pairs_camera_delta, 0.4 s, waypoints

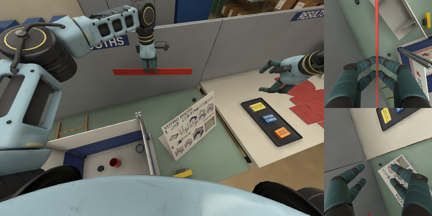R 425 -112 434, 11 4 99, -6 100 -4, 56, tips 19 -37 131, 19 36 131, -19 36 131, -19 -36 131. L -54 -190 543, 5 56 82, -7 83 -56, 0, tips 19 5 130, 19 -8 130, -19 -8 130, -19 5 130. Base. Camera 777, 0 -56 -83

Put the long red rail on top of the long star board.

R: position x=+1 y=-1 z=+2 grip=+1 thumb thumb_x=+0 thumb_y=-1 thumb_z=+0 index index_x=+0 index_y=+0 index_z=+0 middle middle_x=+0 middle_y=+0 middle_z=+0 ring ring_x=+0 ring_y=-1 ring_z=+0 | L: position x=+1 y=-1 z=+1 rotation rx=+0.3 ry=-0.1 rz=+0.0 grip=+1 thumb thumb_x=+0 thumb_y=-25 thumb_z=-17 index index_x=+0 index_y=+36 index_z=-28 middle middle_x=+0 middle_y=+36 middle_z=-28 ring ring_x=+0 ring_y=-35 ring_z=-28 | base forward=-7 left=+2 turn_left=+0.8
